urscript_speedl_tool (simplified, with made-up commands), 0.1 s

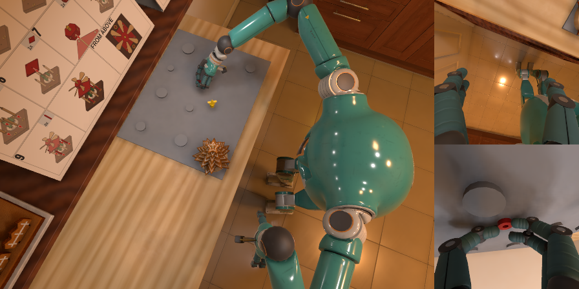R -73 1043 638, -52 82 -25, 20 -17 -96, 14, tips 0 -19 129, 12 15 131, -12 10 129. L 140 829 -37, -1 100 -1, 10 1 100, 126, tips 0 75 145, 12 -74 147, -12 -74 147. Base. Camera 1058, 2 95 31, 100 -2 0

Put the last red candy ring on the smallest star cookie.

right: speedl(in_tool([-0.042, 0.052, -0.052, 0.00, 0.00, 0.00]), a=5)
right: rq_move(254)
right: set_thumb([0.000, 0.000, 0.000])
right: set_index([0.000, 0.000, 0.000])
right: set_middle([0.000, 0.000, 0.000])
left: speedl(in_tool([0.000, 0.000, 0.000, 0.00, 0.00, 0.00]), a=5)
left: rq_move(0)
left: set_thumb([0.000, 0.000, 0.000])
left: set_index([0.000, 0.000, 0.000])
left: set_middle([0.000, 0.000, 0.000])
set_base([0.000, 0.000, 0.00])
